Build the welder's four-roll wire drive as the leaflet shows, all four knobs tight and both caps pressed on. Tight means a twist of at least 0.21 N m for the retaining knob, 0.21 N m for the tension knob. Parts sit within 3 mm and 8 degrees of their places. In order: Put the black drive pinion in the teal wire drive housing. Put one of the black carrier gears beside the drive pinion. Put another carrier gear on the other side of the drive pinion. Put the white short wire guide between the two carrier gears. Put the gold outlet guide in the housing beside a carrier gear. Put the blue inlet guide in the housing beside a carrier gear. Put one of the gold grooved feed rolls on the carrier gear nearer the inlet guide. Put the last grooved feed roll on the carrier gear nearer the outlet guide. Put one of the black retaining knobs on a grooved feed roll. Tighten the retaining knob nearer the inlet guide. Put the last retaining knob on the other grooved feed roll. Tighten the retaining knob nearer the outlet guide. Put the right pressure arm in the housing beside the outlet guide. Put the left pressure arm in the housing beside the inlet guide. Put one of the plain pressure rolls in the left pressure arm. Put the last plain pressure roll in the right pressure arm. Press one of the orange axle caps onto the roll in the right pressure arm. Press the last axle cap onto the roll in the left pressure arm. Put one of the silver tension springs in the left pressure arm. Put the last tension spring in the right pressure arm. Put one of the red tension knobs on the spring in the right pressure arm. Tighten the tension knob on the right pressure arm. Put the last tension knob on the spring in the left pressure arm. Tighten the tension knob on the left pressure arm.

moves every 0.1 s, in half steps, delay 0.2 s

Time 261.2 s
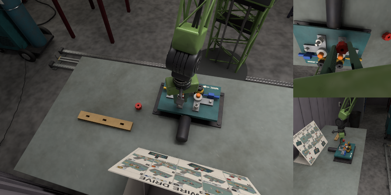C558 R519678355500600500400500506030e547516406

R500500502500580500500
R500500500500580500500
R500500500500578500500
R500500500500578500500
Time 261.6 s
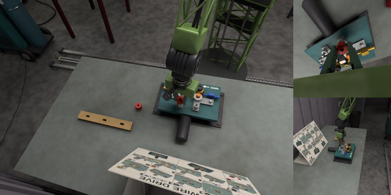C558 R519678355500600500422500562030e547516406

R500500500500580500500
R500500500500580500500
R500500500500578500500
R500500500500578500500
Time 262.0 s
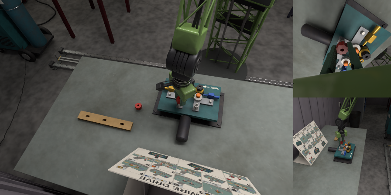C558 R519678355500600500472500596030e547516406

R500500500500580500500
R500500500500580500500
R500500500500578500500
R500500500500578500500
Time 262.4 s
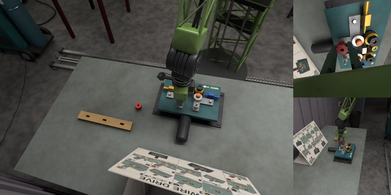C558 R519678355500600500533500594030e547516406

R500500500500580500500
R500500500500580500500
R500500500500578500500
R500500500500578500500
